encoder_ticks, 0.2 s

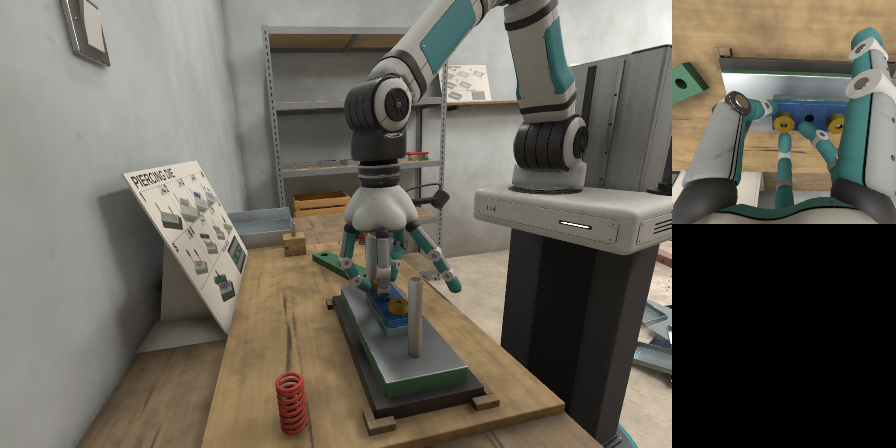R joints -9 24 107 0 50 -15, 562 85 902, -1 0 -100, 91 42 -1, 37, tips 0 -26 146, 101 -32 139, 17 21 146, -14 22 146, -103 -33 137. Torso joints 617. Base. Camera 794 458 1112, -38 -89 -26, -91 41 -6
1940,2321,3265,2048,2611,1872,37,0,-26,146,101,-32,139,17,21,146,-14,22,146,-103,-33,137,617,0,0,2048

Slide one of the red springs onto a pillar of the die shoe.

1941,2313,3270,2049,2607,1871,38,0,-27,146,111,-36,131,17,22,146,-15,22,146,-112,-36,130,617,0,0,2048
